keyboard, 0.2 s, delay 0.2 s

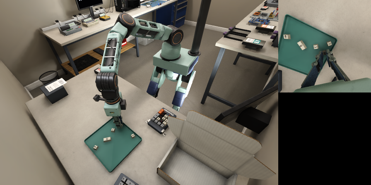R -140 609 404, 0 100 0, 5 0 100, 14. Base. Camera 642, -5 70 71, 100 7 0

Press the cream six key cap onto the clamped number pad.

> d1 r4 x7
